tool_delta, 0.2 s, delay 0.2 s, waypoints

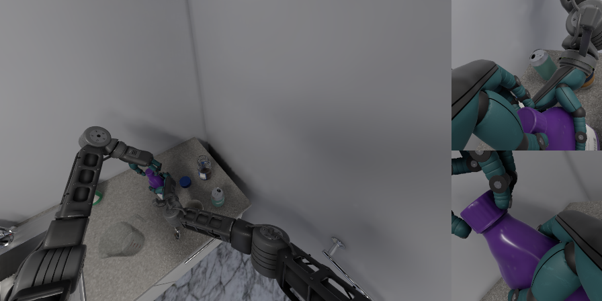R -337 657 327, -88 36 29, 31 0 95, 49, tips 17 21 124, 22 84 126, 5 85 125, -12 84 121. L -326 561 330, 1 100 1, -100 1 -3, 34, tips 22 -24 124, 24 -74 125, 4 -73 124, -10 -43 56. Base. Camera 808, 0 78 62, 100 0 0

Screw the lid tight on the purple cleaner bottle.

R496502500501499501485t499540485i498474495m500487498r501492500 L501501497499500448516t495510500i500497500m502492501r500503507 B500500499
